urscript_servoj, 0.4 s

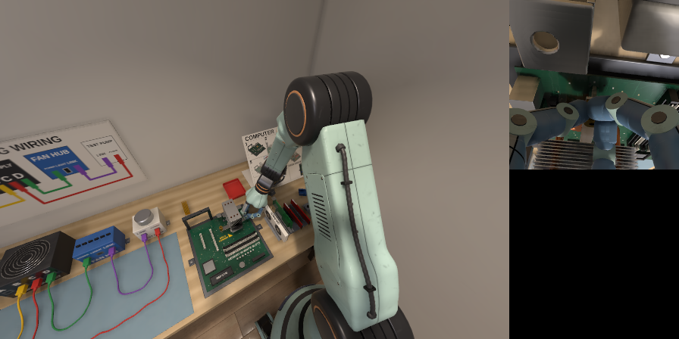R joints 12 28 121 46 41 150, 390 25 52, -1 46 -89, -92 34 18, 5, tips 0 -11 145, 10 -3 143, 2 9 140. Torso joints 292. Base. Camera 43 171 697, 63 -33 -70, -47 -88 0
servoj([0.2179, 0.4949, 2.1086, 0.8066, 0.7168, 2.6222])
rq_move(247)
set_thumb([0.000, -0.011, 0.145])
set_index([0.010, -0.003, 0.143])
set_middle([0.002, 0.009, 0.140])
set_torso([0.292])
set_base([0.000, 0.000, 0.0000])

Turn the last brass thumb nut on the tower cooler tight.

servoj([0.2332, 0.5079, 2.0985, 0.8331, 0.7485, 1.8537])
rq_move(197)
set_thumb([0.000, -0.023, 0.147])
set_index([0.020, 0.011, 0.147])
set_middle([-0.024, 0.013, 0.147])
set_base([0.000, 0.000, 0.0001])
